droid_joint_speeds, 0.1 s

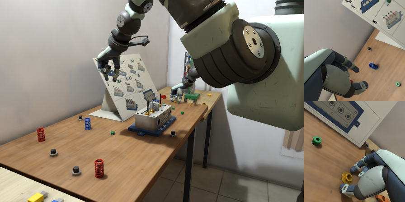R joints 100 35 38 59 15 -13 -50, 667 -320 12, -1 10 -100, 100 10 0, 18, tips 12 18 104, 13 61 106, 5 37 63, -8 33 56. L joints 151 24 34 118 48 -1 3, 509 198 217, 0 0 -100, -98 -22 1, 13, tips 12 -21 104, 13 -57 106, 5 -36 62, -8 -33 55. Torso joints 714. Base. Camera -137 584 350, 72 -64 -27, -66 -75 3

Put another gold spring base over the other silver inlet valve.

[0.00, 0.00, 0.00, 0.00, 0.00, 0.00, 0.00, 0.88, 0.000, 0.000, 0.000, 0.000, 0.000, 0.000, 0.000, 0.000, 0.000, 0.000, 0.000, 0.000, 0.00, 0.00, 0.00, 0.00, 0.00, 0.00, 0.00, 0.84, 0.000, 0.000, 0.000, 0.000, 0.000, 0.000, 0.000, 0.000, 0.000, 0.000, 0.000, 0.000, 0.000, 0.000, 0.000, 0.00]
